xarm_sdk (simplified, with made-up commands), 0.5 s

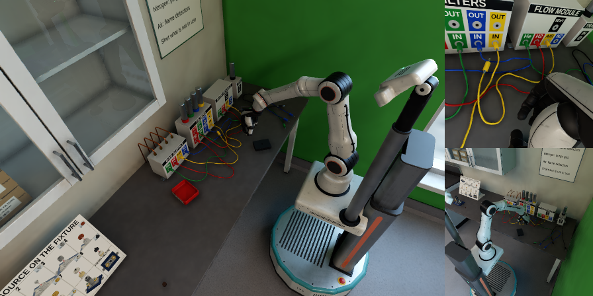R 598 -101 930, -9 34 -93, 71 -64 -30, 9, tips 24 45 155, 25 88 157, 9 62 105, -14 57 94, -30 55 84. Base. Camera 70 903 2049, 39 -55 -73, -86 -51 -7
arm.set_servo_cartesian([598.1, -101.4, 930.2, -162.0, -10.6, 44.6])
arm.set_gripper_position(55)
arm.move_thumb(24.5, 44.8, 154.6)
arm.move_index(25.2, 88.2, 156.5)
arm.move_middle(8.8, 61.6, 105.1)
arm.move_ring(-13.8, 56.8, 93.6)
arm.move_little(-30.2, 55.4, 84.5)
base.move(0.0, 0.0, 0.0)

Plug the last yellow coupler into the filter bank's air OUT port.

arm.set_servo_cartesian([640.8, -90.0, 938.0, -168.9, -10.3, 20.4])
arm.move_thumb(24.6, 44.7, 154.6)
arm.move_index(25.1, 88.2, 156.4)
arm.move_middle(8.7, 61.9, 105.0)
arm.move_ring(-13.9, 57.6, 93.3)
arm.move_little(-30.2, 55.9, 84.0)
base.move(0.1, 0.1, 0.0)
